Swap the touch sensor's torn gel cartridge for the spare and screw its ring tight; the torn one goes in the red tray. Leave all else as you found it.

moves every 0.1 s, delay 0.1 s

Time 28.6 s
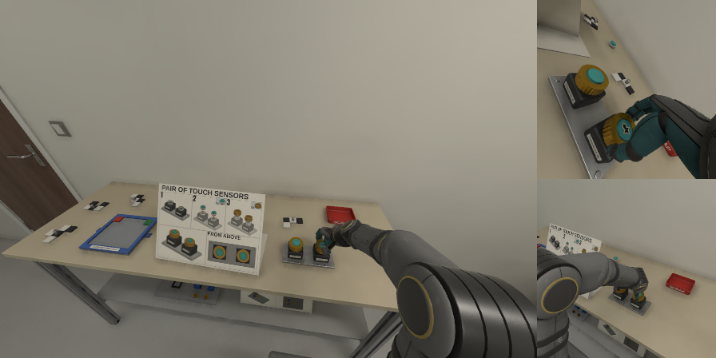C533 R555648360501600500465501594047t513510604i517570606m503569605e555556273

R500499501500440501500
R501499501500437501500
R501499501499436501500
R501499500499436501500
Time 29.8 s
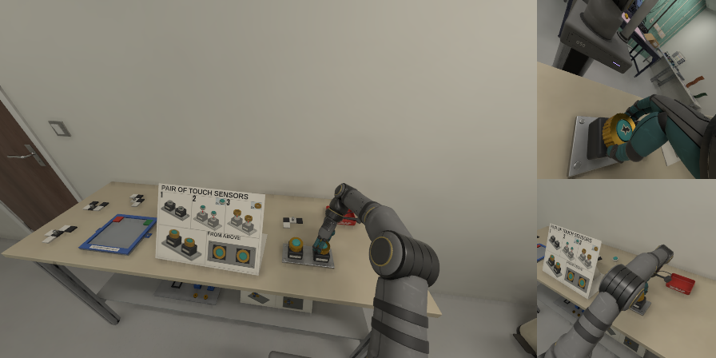C533 R555647360500600501428500431047t512509604i518569605m504569606e568581305

hold
R501499500499501500500t501517498i499491499m500493499
R501499500499503500500t500506500i500496500m500497500
R501499500500507500500t500499500i500501500m500501500
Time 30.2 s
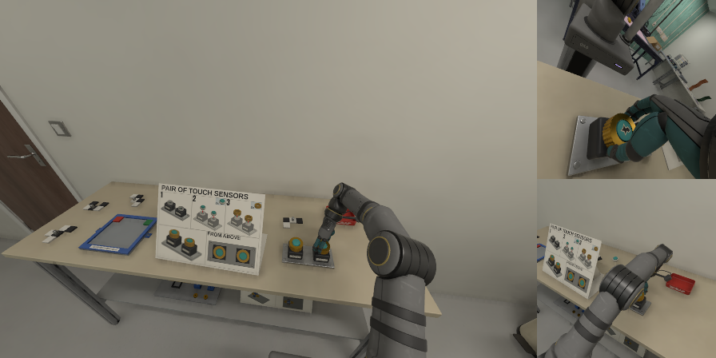C533 R555647360500600500428500431048t512509604i518570605m504569606e568582305

R501499500500515500500t500499500i500501500m500501500
R501500500500532500500t500498500i500502500m500502500
R501500500500549500500t501498500i500502500m500502500
R500499500500561500500t501495500i500505500m500505500
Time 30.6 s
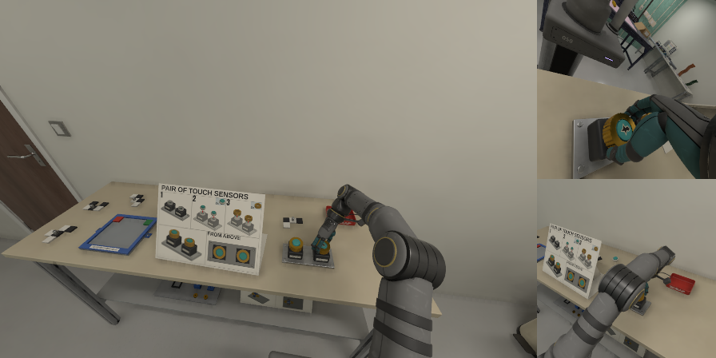C533 R555648360500600500410500457053t511507604i518572605m504572606e569577300

R500499500500565500500t501494500i500506500m500506500
R500499500500566501500i500504500
R501500500500566501500t501498500
R501500500501567500500
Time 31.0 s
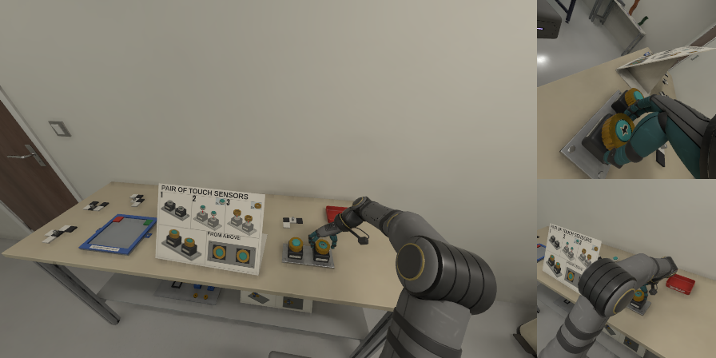C533 R555647360500600500405500533063t512501604i518577605m504577606e567565287

R501500500500566500500
R501499500500566500500
R501500499500564500500
R501500499501553500500
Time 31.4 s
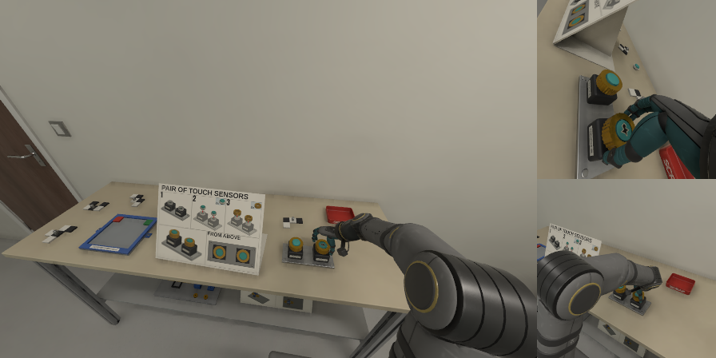C533 R555648360500600499457501590063t513501604i518577605m504577606e557557275

R500499500501541499500
R500499501501532499500
R499499501500529500500e480498496
R499500501500528500500
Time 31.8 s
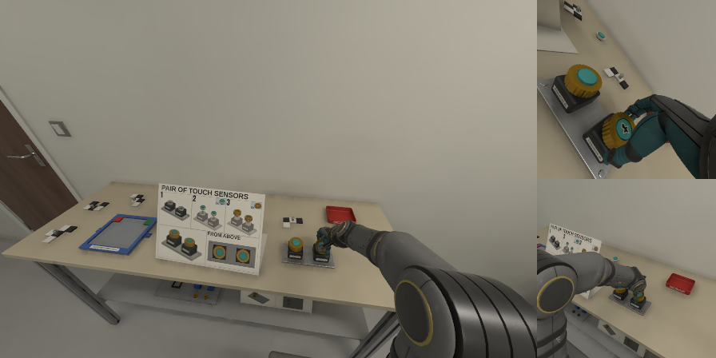C533 R556648360500600499500501600063t513501604i518577605m504577606e550555271

R499499501500528501500
R500499501501528500500
R501499501501528500500
R502499501500528499500
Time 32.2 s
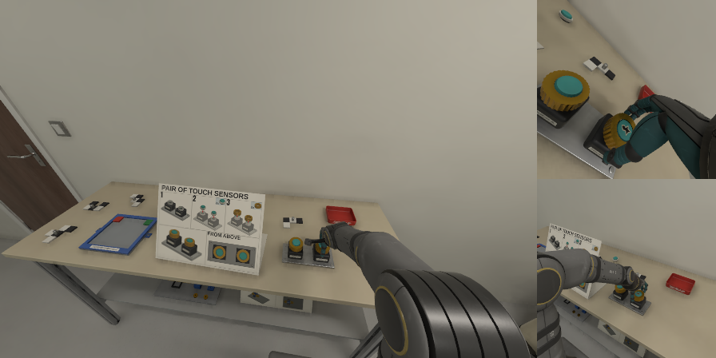C533 R555648360499600500532501595063t513501604i518577605m504577606e544555271

R502499501500535499500
R502499501500547500500
R501499501501558500500
R500499501501564499500
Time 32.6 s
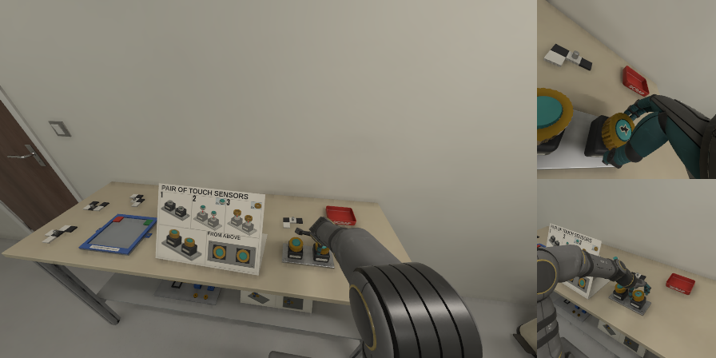C533 R556647360499600500574501567063t513501604i518577605m504577606e537557275

R500500501500566499500
R499501500499567500500
R499502499499567501500
R499502499500566501500
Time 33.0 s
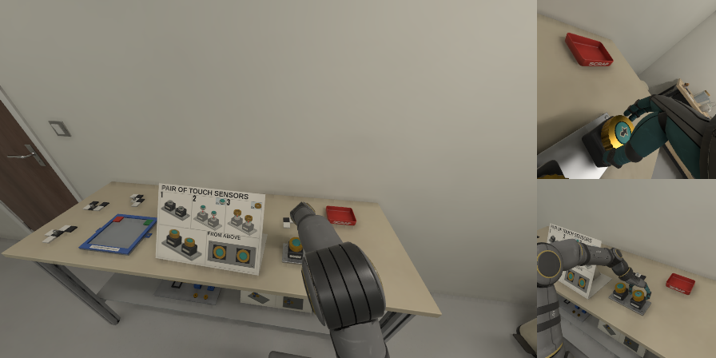C533 R556647360500600500600500494063t513501604i518577605m504577606e526566288

R499501500500566501500
R500501500500565501500
R500501500499554501500
R500501500499533501500
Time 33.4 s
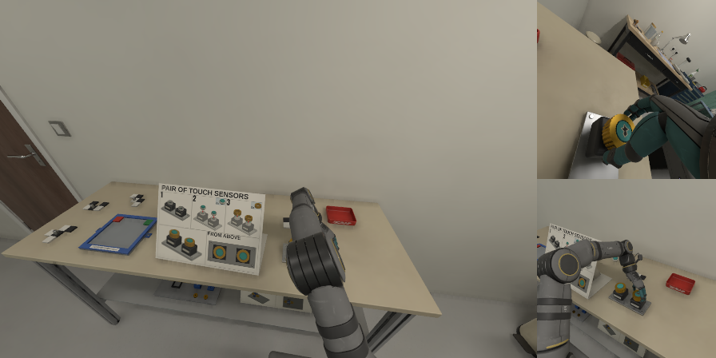C533 R556647360501600501569500427063t513501604i518577605m504577606e526579302

hold
R501500499
hold
hold
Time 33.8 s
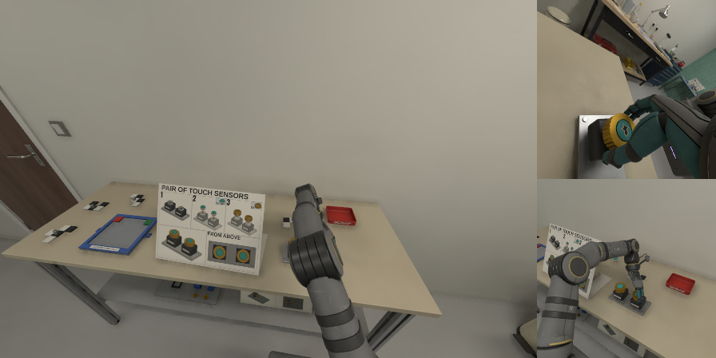C533 R556647360500600500559500419063t513501604i518577605m504577606e527581305

Rt500506500i500494500m500495499
R501500500500499500500t500511500i500489500m500489499
Rt500512500i500488500m500488500
R501500500500498500500t500502500i500499500m500499500
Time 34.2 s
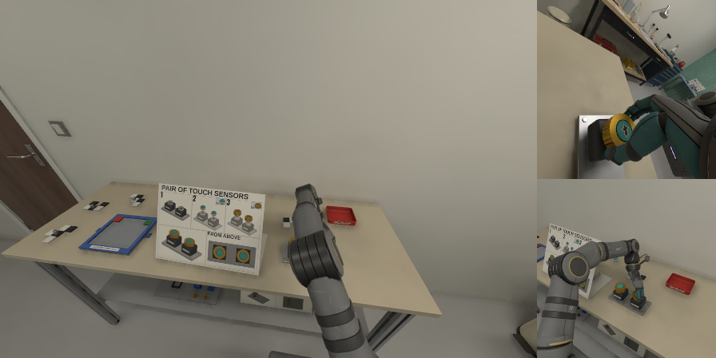C533 R556647360500600500560500420049t513508605i518570605m504569605e527581304

R501500500500498500500t500508500i499497500m500501500
R500500500500495500500t501516498i499492499m500499499
R501500500500485500500t501519498i499489499m500495499
R501499500500472500500i500489499
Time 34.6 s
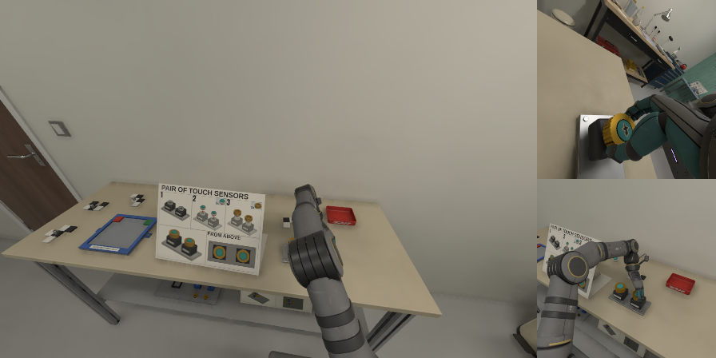C533 R555647360500600500565500424048t513509605i517570605m504570605e526580303

R501499500500457500500t500520497i500485498m500492499
R501499500500446500500m500493499
R501499500500439500500
R501499500500436500500
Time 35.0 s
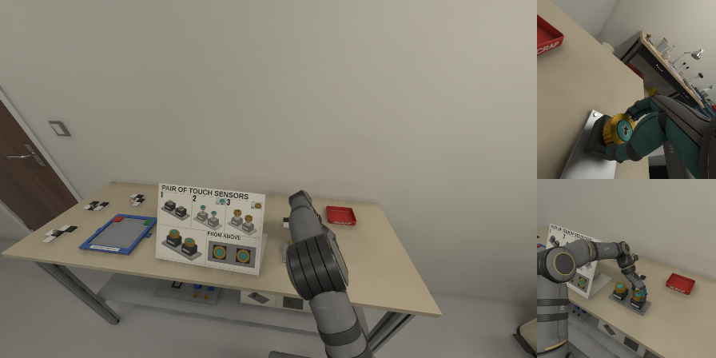C533 R556647360500600500596500472047t512509605i518569605m503569605e525570293

R501499500500436500500
R501499500500436500500
R501499500500437500500
R501499500500438500500
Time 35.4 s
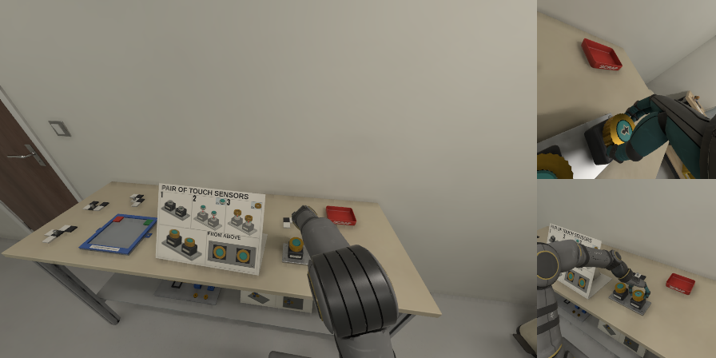C533 R556647360500600500588500547047t513509605i518569605m503569605e532559279

R501499500500443500500
R501500499500448501500
R501500499500454501500
R501500500501462501500
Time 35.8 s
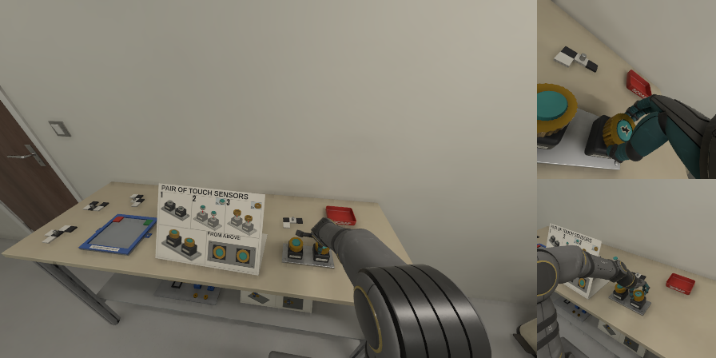C533 R555648360500600499542501591047t513510605i518569605m503569605e542555271

R502500500501468500500
R502500500501472500500
R502500500500473500500e520500501
R502500500500470500500
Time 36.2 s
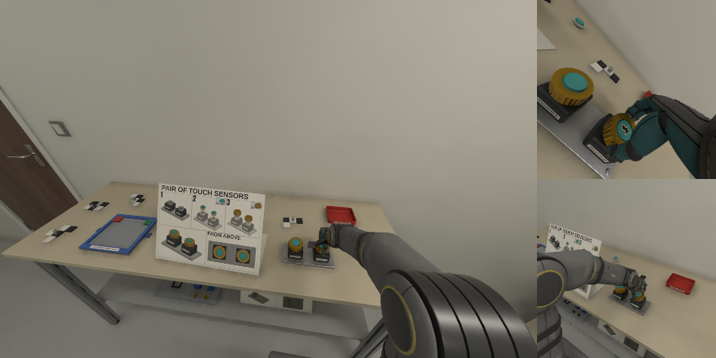C533 R555647360501600500506500600047t513510605i518569605m503569605e548555270

R502500501499465501500
R501499501500461502500e525505510
R501499501500455502500
R501499501500448502500
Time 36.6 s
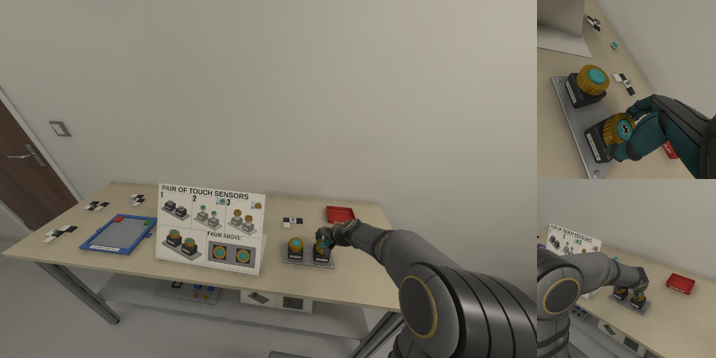C533 R555648360502600500462501593047t514510605i518570605m503569605e556556273

R501499501500441502500
R501499501500437502500
R501499501499436502500
R501499501499436501500
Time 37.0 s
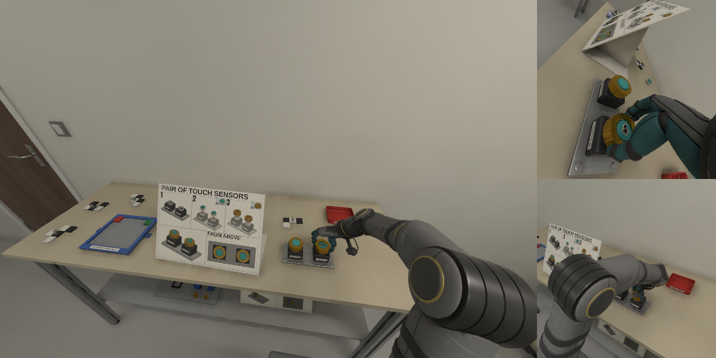C533 R555647360501600501410500545047t513510605i518569605m503569605e567563284

R501499500499437501500
R501499500499437501500
R501498500499437500500
R501498500499436500500
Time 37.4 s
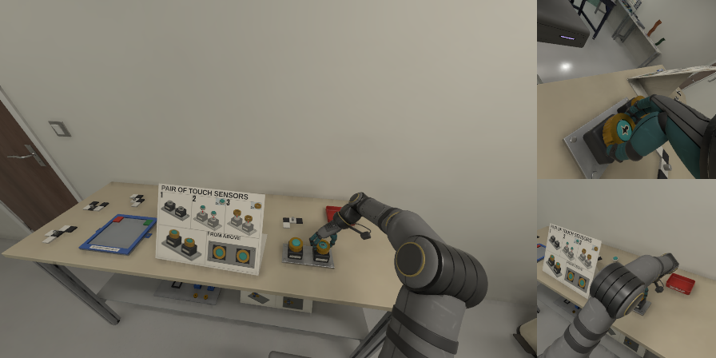C533 R555647360500600501404500471047t513510605i518569605m503569605e572575297

R501497500499448500500
R501496500499468500500
R501495500
hold
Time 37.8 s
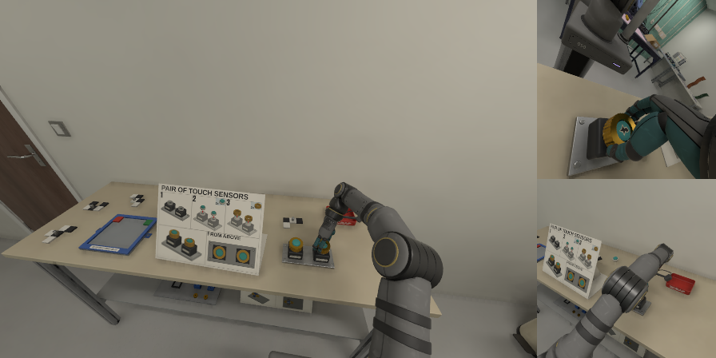C533 R556646360500600500428500430047t513510605i518569605m503569605e569582304

hold
hold
R500497500500508501500
R500492500500516501500
R501485500500522501500
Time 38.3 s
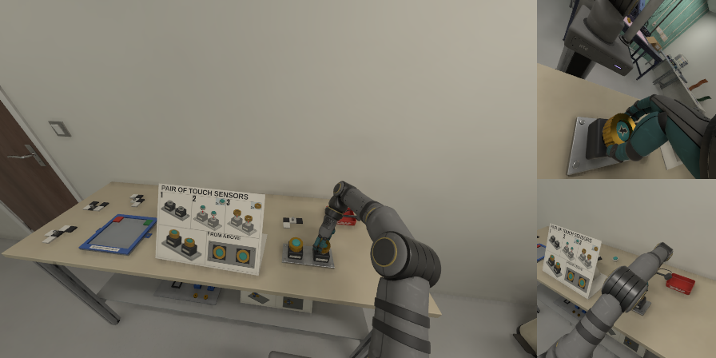C533 R555646360500600500425500433047t513510605i518569605m503569605e570581303

R502479499500524501500
R508480499500524500500
R517483498499524500500
R529491497499524500500
